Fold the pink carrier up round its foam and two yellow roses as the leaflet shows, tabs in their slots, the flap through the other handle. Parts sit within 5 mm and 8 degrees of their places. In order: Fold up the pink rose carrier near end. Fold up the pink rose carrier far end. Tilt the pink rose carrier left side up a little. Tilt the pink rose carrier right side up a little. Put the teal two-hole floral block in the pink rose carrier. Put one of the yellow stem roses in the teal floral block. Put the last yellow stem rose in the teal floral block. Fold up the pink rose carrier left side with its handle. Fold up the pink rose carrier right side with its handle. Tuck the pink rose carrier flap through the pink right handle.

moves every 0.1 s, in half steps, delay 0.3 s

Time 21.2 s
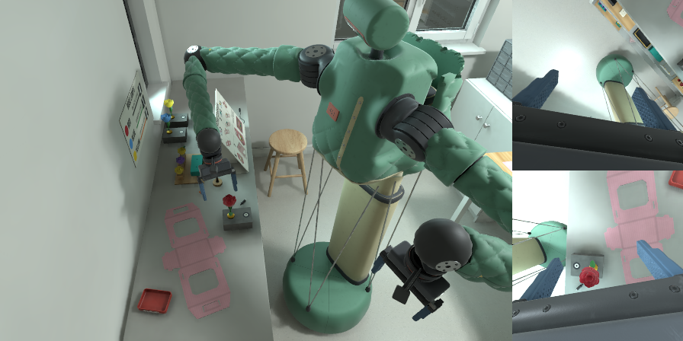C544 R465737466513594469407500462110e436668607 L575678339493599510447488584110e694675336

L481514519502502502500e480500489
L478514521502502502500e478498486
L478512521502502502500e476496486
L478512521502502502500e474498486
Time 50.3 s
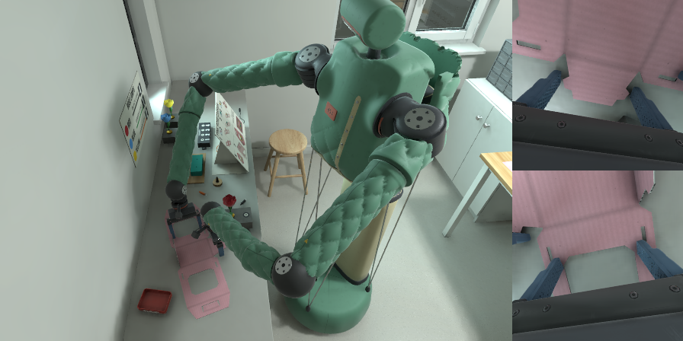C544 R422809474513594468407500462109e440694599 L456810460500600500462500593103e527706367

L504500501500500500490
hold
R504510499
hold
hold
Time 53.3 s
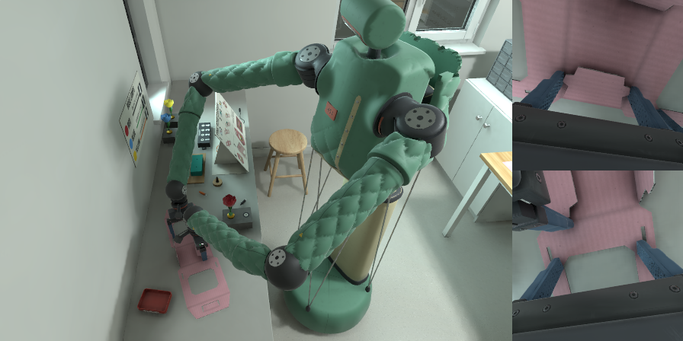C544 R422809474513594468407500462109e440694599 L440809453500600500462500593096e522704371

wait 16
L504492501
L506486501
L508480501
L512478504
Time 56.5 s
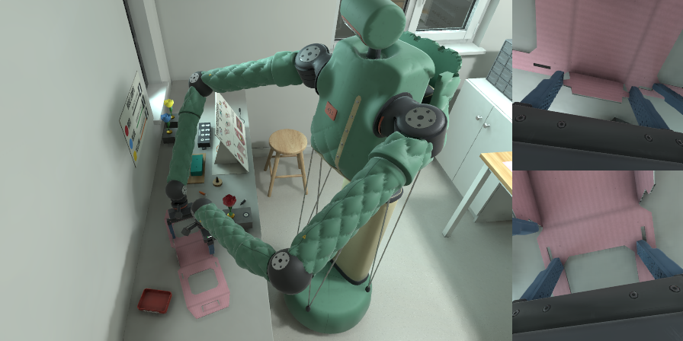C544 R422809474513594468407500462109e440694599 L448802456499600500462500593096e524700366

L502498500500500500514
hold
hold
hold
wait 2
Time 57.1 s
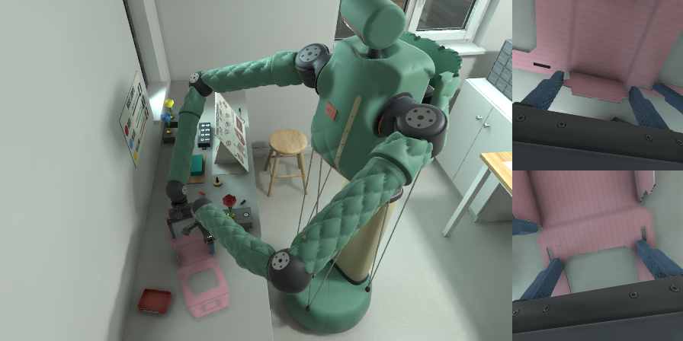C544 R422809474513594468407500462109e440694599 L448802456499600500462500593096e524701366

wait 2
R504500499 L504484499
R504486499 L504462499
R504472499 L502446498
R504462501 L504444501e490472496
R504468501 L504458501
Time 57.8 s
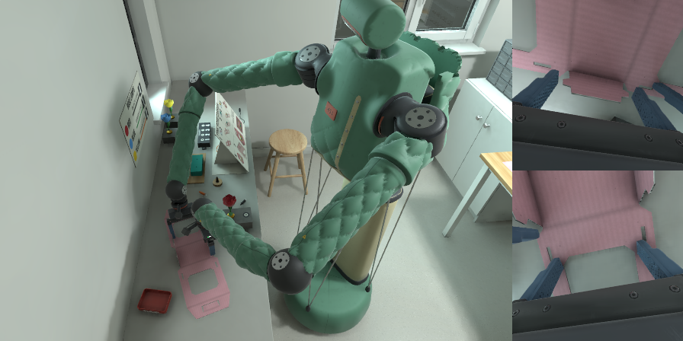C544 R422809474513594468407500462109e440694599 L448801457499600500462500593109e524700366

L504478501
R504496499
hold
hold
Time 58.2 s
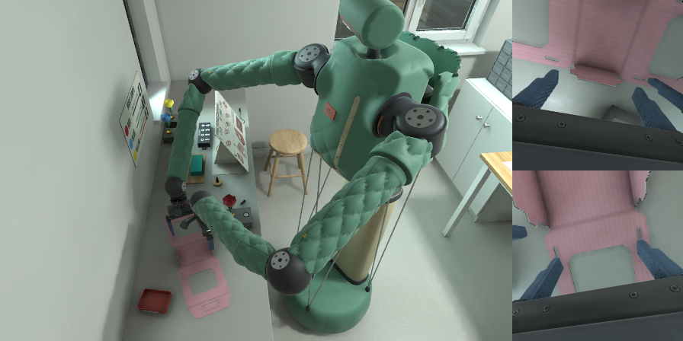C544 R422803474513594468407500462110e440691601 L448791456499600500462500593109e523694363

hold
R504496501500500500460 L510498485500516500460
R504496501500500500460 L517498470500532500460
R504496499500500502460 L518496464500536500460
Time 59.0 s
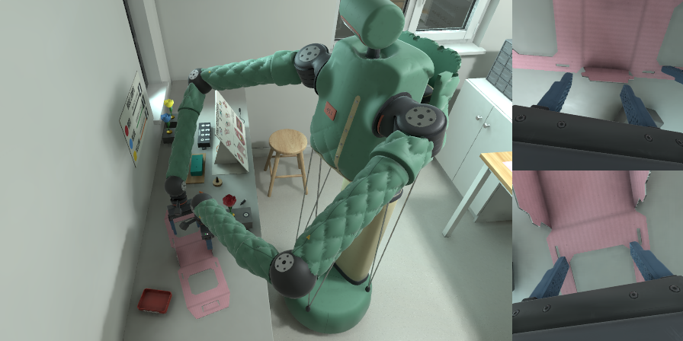C544 R423803474513594467407500462080e440691601 L450790451499600500481500598069e526692359

L517504468500536498500
L517504470500536500500
L515506472500536500500
L515510472500536500500e503492494
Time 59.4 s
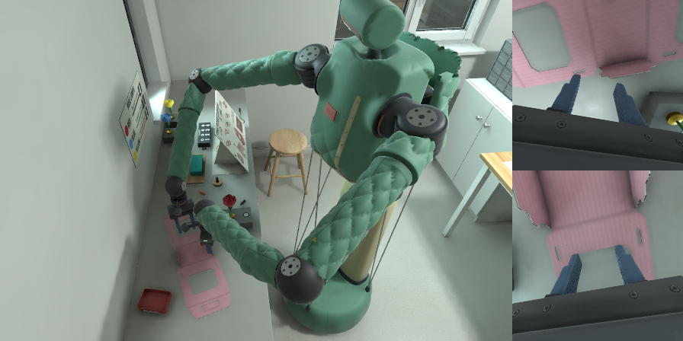C544 R422803474513594467407500462050e440692601 L453791444499600500509500600050e529688354

R505496495 L513514472500536500500e503492494
R515496468502500500500 L512516476500536500500e502500498
R528496438502502500500 L514518476500536500500e502506500
R540498411 L512518474500536500500e502502498
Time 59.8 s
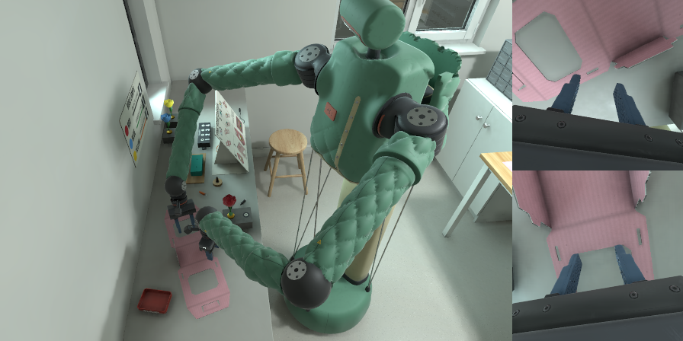C544 R422803474513594467407500462050e440692602 L456793437500600500536500593050e532685350

R541502405 L512518474500536500500
R541508409e486528411 L512520476500538500500
R534518428 L512518478500536500500
R520524461 L512518478500536500500
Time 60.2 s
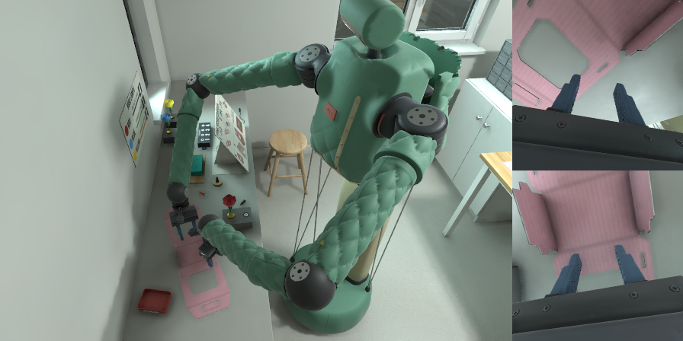C544 R427803462513594468407500463050e437694592 L458797432500600500560500580050e534684348

R510528487 L512518478500536500500
R502516500 L511518480500536502500
L511522480500534502500e500504502
L509530483500522500500
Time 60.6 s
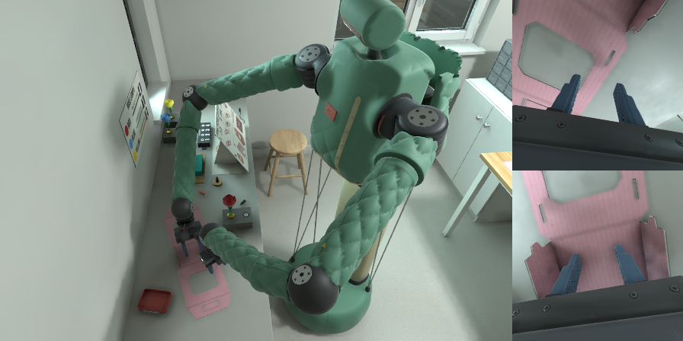C544 R434807447513594468407500463050e435700578 L460802426500600500581499559050e535684347

L504532490500512500500
L505522497
hold
hold
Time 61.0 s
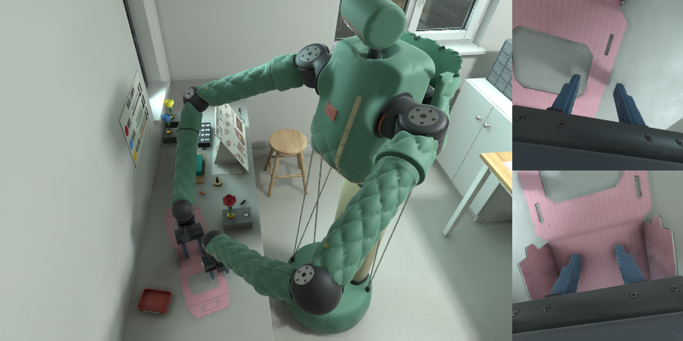C544 R434809447513594468407500463050e436701577 L462808422500600500592500539050e536684346

L504502501500500500460
L504502501500500500460
L504502501500498500460
L504502499500498500464
R502498500 L500500498500500500500
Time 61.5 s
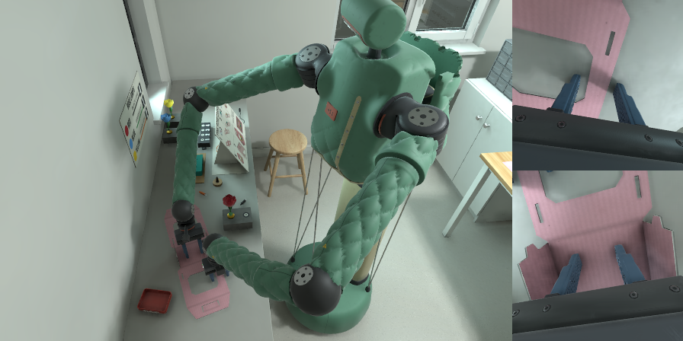C544 R434809447513594468407500463050e436701577 L462810422500600500593500537050e536685347

hold
hold
L502498500500500500510
hold
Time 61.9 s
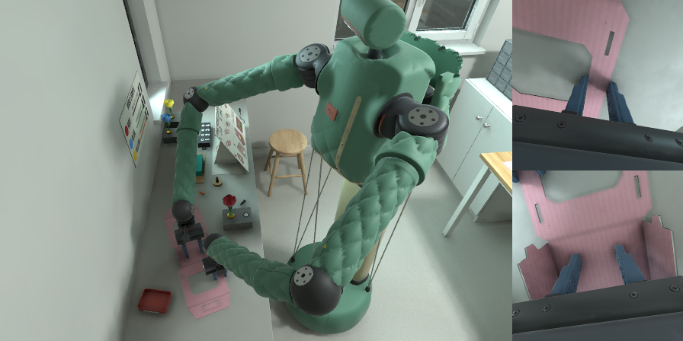C544 R434809447513594468407500463050e436701577 L462810422500600500593500537029e536685347

hold
R504502501 L504498501500500500491
R504506501 L504496501
L502490498
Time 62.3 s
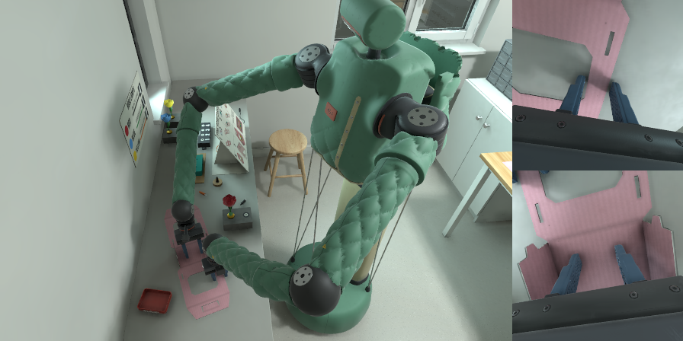C544 R433809447513594468407500463050e436701578 L462810422500600500593500536039e536685347

L502484498500498502500
L502478500
L502470502
L499466504
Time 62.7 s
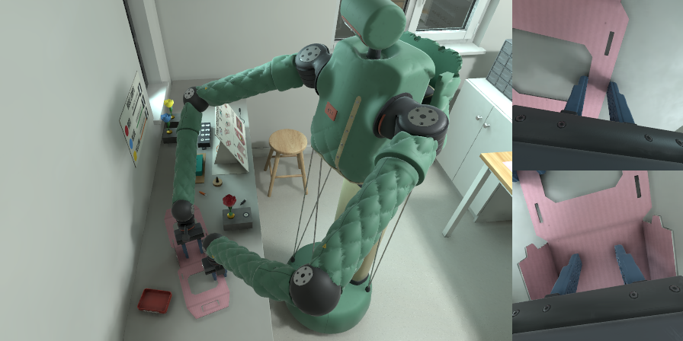C544 R433809447513594468407500463050e436701578 L462810422500600500593500536030e536685347

L497464508
L496464512
L498464514498500498500e482482509
L497464516492500497500
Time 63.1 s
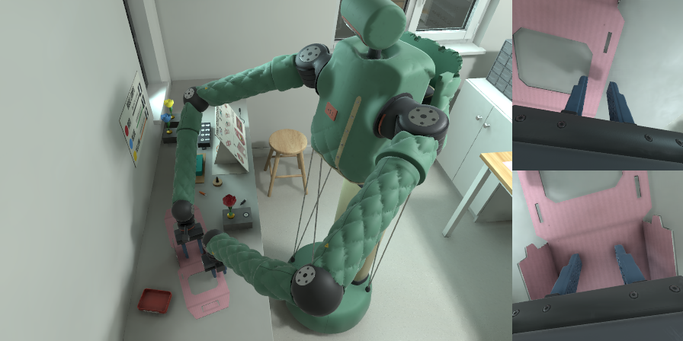C544 R433809447513594468407500463050e436701578 L462804422499600500593501537030e537682345

L493464519487500494500
L493468521479500491500
L493472521473500490500
L492474523471500489500
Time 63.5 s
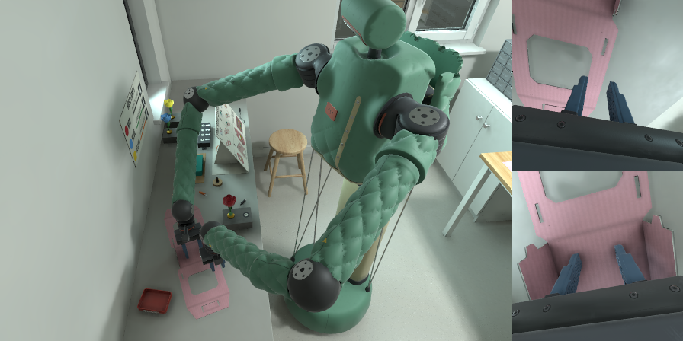C544 R433809447513594468407500463050e436701578 L460797425500600497593501537030e534677346

L495478521475500490500
L497482518481500493500
L498486512487500494500
L499492508490500496500
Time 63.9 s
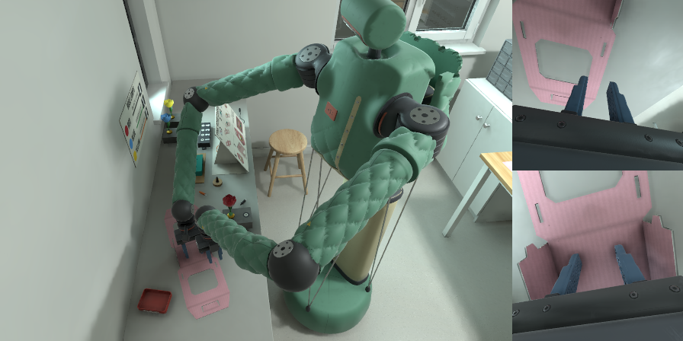C544 R433809447513594468407500463050e436701578 L458791430508598480593500537030e522672357

hold
hold
L505498497502500500500
L507502491510500504500e512504486
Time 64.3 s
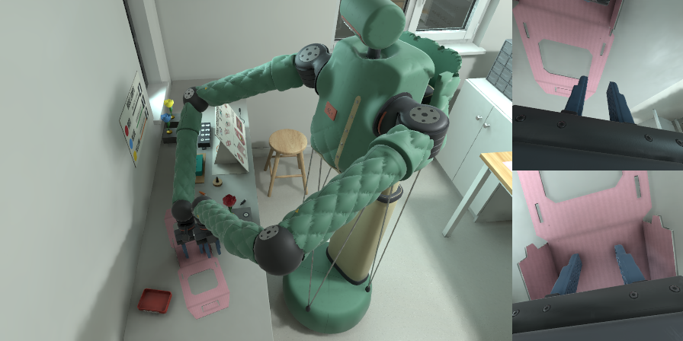C544 R433809447513594468407500463050e436701577 L457789433512594469593500537030e515670364

L508510485517500507500
L510516477527500510500
L512520474532500513500
L514520474534500516500
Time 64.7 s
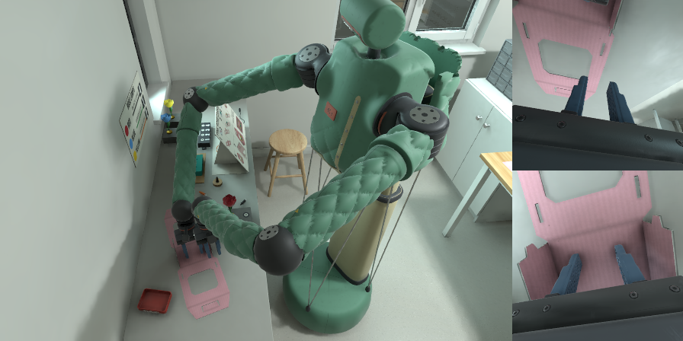C544 R433809447513594468407500463050e436701577 L457789433511595471593500537030e516670362

L511522480532500513500
L509522483530500513500
L508518487524500512500
L506514491517500507500
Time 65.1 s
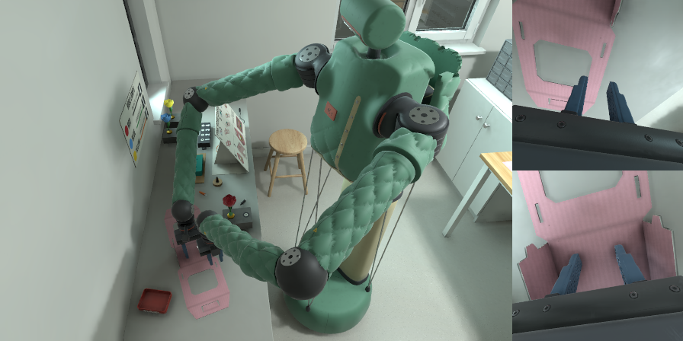C544 R433809447513594468407500463050e436701578 L459793428503600493593500537030e530675349

L505508495510500504500
Le502506500
hold
hold
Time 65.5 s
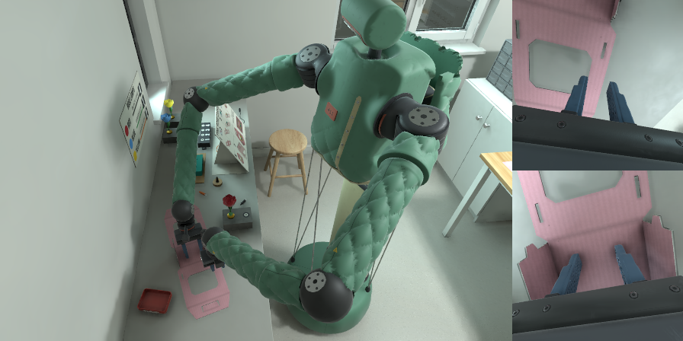C544 R433809447513594468407500463050e436701578 L461798425495599511593500537030e542682341

hold
R498480512504500501500 L502498498502500500520
R492456527508500503500
R479458555513500506500
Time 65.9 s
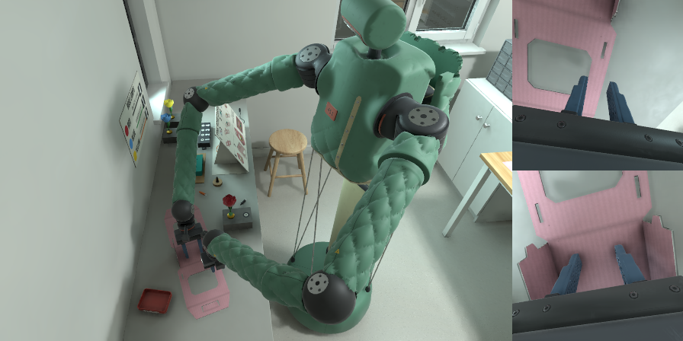C544 R433809447513594468407500463050e436701578 L461798425495599512593500537030e543682341

R470478586519500509500e495466532 L502492502
R466488602521500509500e497466534 L491474505502500502500
R474492601521500507500e501474533 L472460508508500503500
R501504597523500508500e505484531 L441482513517500507500
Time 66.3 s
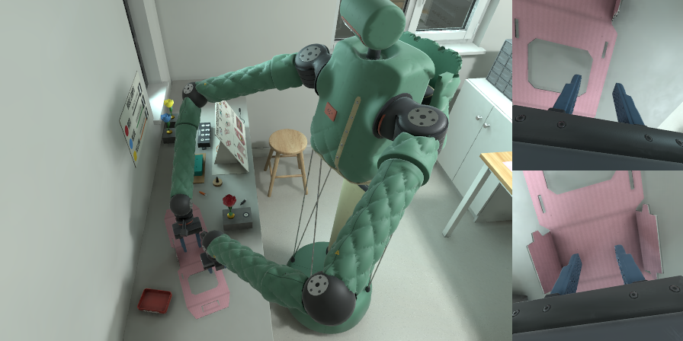C544 R431803453511596473407500463050e435696583 L460799424495599513593500537050e543682340

R530514592521498509500e507492530 L415514523525500510500
R543520586519500507500 L413530541523500510500
R543522576517500507500 L424528561517500509500e452558561
R529526545 L443524580e440544570
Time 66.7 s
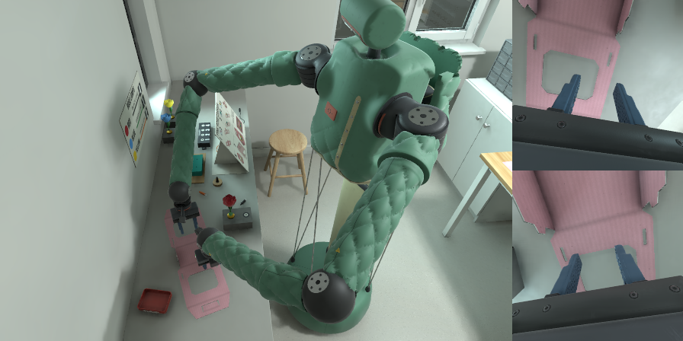C544 R426803475505599488407500463050e436689593 L453794426492598519593500537050e542681341

R517530521504500501500 L455524592e437540575
R506518503 L468528584e446540572
L475530569e457540566
L488532537e476536547
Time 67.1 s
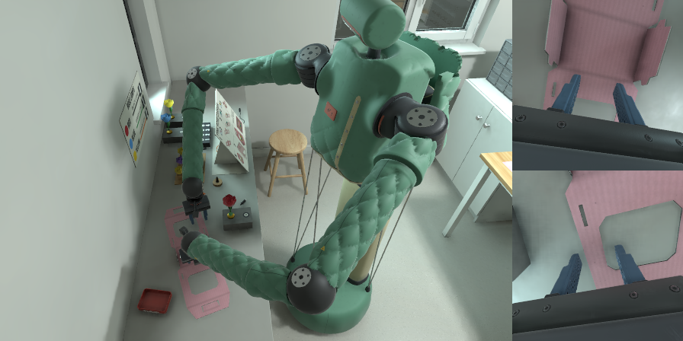C544 R434808491500600499407500463050e438689600 L436800439488594532593500537050e533692352

R504502499 L498530512e489530531
L502518498
hold
hold
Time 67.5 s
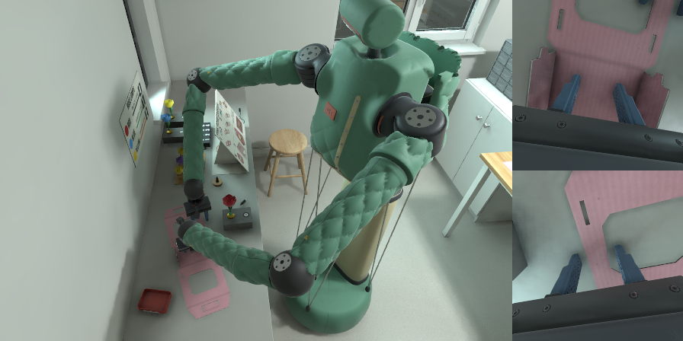C544 R434810491500600500407500463050e438690599 L431807454487594531593500537050e525698364

R504502499500500500460
R504502499500500500460
R504502499500500500460
R502502498500500500460
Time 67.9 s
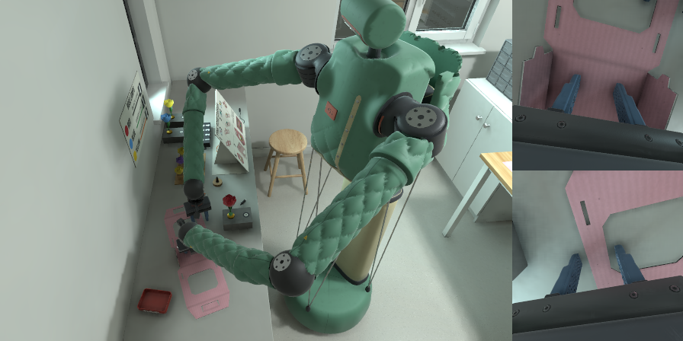C544 R434810491500600500407500463050e438690599 L430809454487594532593500537050e525699364

R500500498500500500507 L502498500
hold
hold
hold
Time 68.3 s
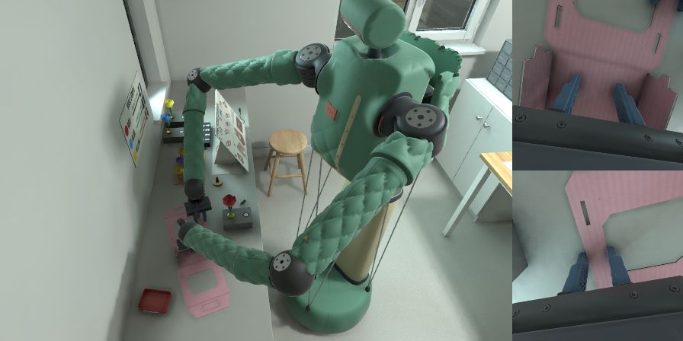C544 R434810491500600500407500463028e438690600 L430809454487594532593500537050e525699364

hold
R504498499500500500464 L504502499
L504504499
hold
R502498500
hold
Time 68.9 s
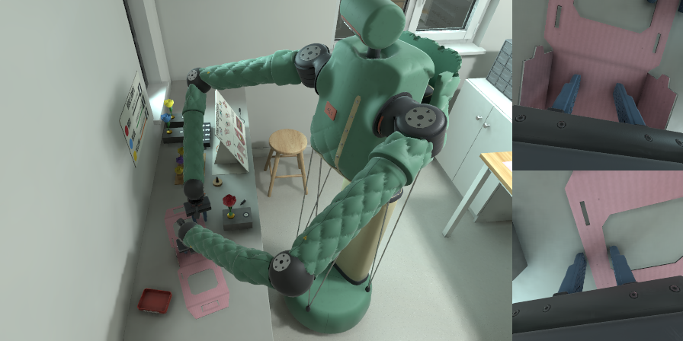C544 R434810491500600500407500463036e438690599 L430809454487594532593500537050e525699364

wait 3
R502492500
R502486500
R502476498
R505470497
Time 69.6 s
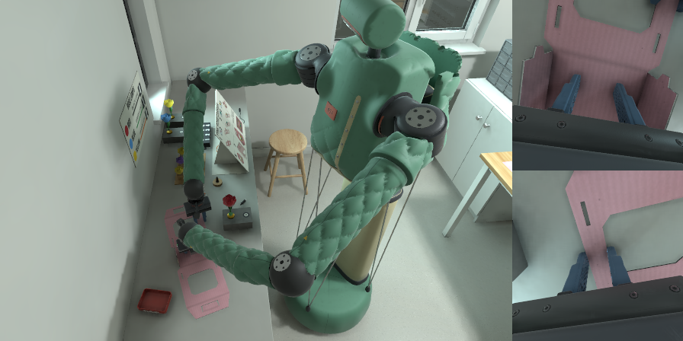C544 R434810491500600500407500463028e438690599 L430809454487594532593500537050e525699364

R505466495
R505462493
R508462489
R508462487
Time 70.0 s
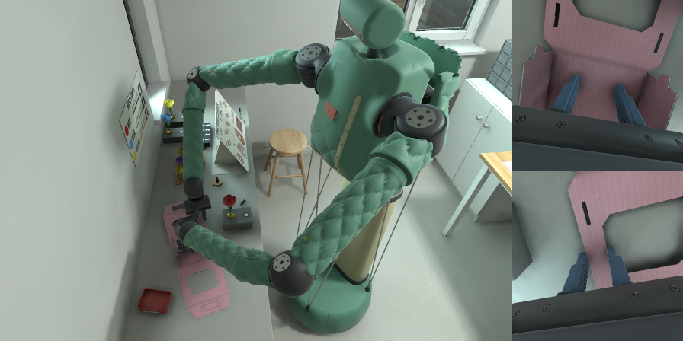C544 R434807491500600500407500463028e438688600 L430809454487594532593500537050e525699364

R509462483504500501500
R511464480512500504500
R512466478519500509500e476492437
R512470476525500510500 L502504498
